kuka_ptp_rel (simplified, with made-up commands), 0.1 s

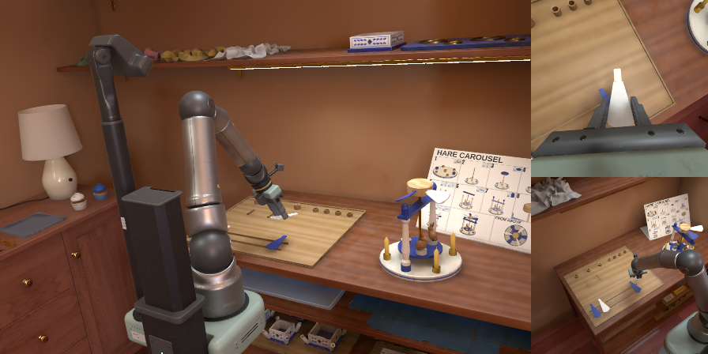R joints -41 23 -26 117 -20 31 56, 523 82 909, 30 -27 -92, -40 -91 14, 39. Torso joints 469. Camera -850 -786 1594, 79 53 -32, 52 -85 -10

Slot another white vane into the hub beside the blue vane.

PTP_REL {A1 1.83, A2 -0.50, A3 -0.69, A4 -1.02, A5 0.58, A6 2.41, A7 -1.12}
GRIP(28.7)
